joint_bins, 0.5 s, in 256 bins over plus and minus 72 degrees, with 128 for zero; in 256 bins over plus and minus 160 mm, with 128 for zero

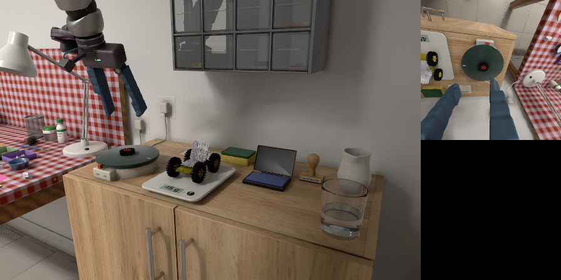R joints 3 14 -27 23 -104 -10 143, 627 227 183, 35 16 -92, -29 96 6, 80. Torso joints 315. Camera 38 -436 343, 83 49 -29, 50 -86 -2

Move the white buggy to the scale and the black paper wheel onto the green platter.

done
